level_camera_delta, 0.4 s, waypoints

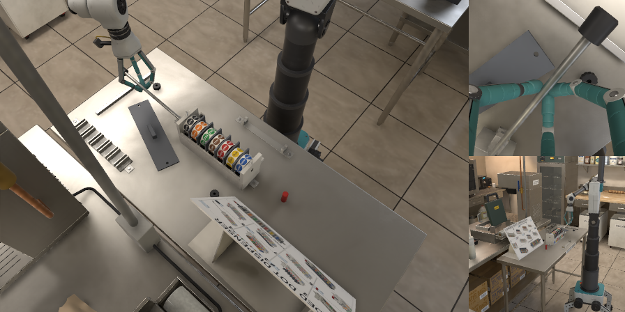R -282 918 757, 11 99 -10, 61 1 79, 5, tips 0 -12 199, 4 5 197, -6 5 198. Base. Camera 998, 1 88 48, 100 -1 0

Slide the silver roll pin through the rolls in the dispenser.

R502500500496500495495t500507498i496496498m504496497 B500500500
